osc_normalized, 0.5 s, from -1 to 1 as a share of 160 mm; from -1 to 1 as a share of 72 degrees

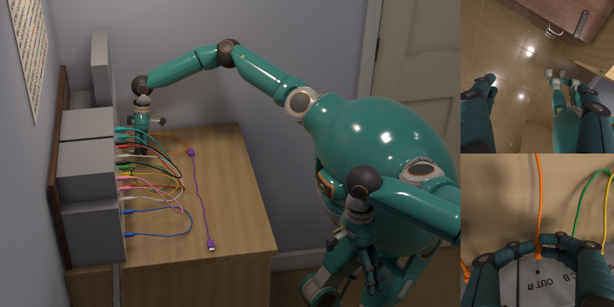R 454 -634 37, 20 13 -97, 35 92 20, 5, tips 0 -11 129, 12 10 130, -12 12 130. L 366 311 262, 0 0 -100, 0 -100 0, 126, tips 0 75 145, 12 -74 147, -12 -74 147. Base. Camera 1128 1046 1305, -43 -69 -58, -85 53 -1

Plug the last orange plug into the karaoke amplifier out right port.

[0.064, -0.033, 0.003, 0.004, 0.014, -0.002, 1.00, 0.000, 0.000, 0.000, 0.000, 0.000, 0.000, 0.000, 0.000, 0.000, 0.000, 0.000, 0.000, 0.000, 0.000, 0.000, -1.00, 0.000, 0.000, 0.000, 0.000, 0.000, 0.000, 0.000, 0.000, 0.000, 0.000, 0.000, 0.000]
